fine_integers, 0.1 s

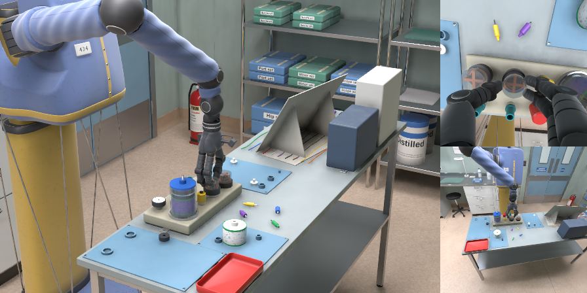R 675 -51 60, 0 0 -100, 6 -100 0, 39, tips 0 -31 176, 15 30 178, -15 30 178. Base. Camera 1767 -1875 1052, -46 80 -38, 87 50 0
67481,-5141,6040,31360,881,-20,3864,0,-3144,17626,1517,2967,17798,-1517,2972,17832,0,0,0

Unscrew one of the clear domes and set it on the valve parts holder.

67393,-5104,6115,30475,7802,-81,2367,0,-1081,16967,1517,1228,17349,-1517,1161,17283,-3,-8,-2
